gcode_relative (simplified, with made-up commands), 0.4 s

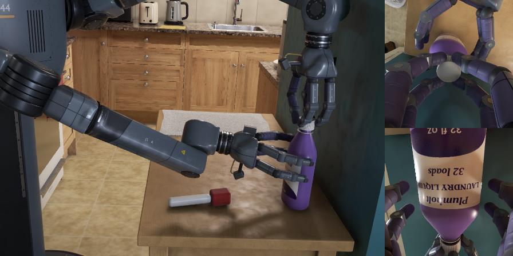R 729 417 128, 77 63 -14, -63 77 0, 126, tips 22 -72 176, 22 73 176, -22 73 176, -22 -73 176. L 734 421 233, 0 0 -100, -86 51 0, 6, tips 23 12 175, 22 -13 175, -22 -14 175, -22 15 175. Camera 1208 -509 555, -64 69 -34, 72 69 5

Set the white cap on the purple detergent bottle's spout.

T1 G91 G1 X0.0 Y0.0 Z0.0 A0.0 B0.0 C0.0 S113.7
T1 M100 (index) 0.0 -2.6 -0.1
T1 M100 (middle) 0.0 -2.6 -0.1
T1 M100 (ring) 0.0 2.6 -0.1
T2 G91 G1 X-1.2 Y-0.1 Z-7.5 A0.1 B0.2 C-2.0 S0.0
T2 M100 (thumb) 0.0 -7.4 -6.1
T2 M100 (index) -1.0 12.8 -9.7
T2 M100 (middle) 0.0 11.2 -9.1
T2 M100 (ring) 0.0 -11.3 -9.1
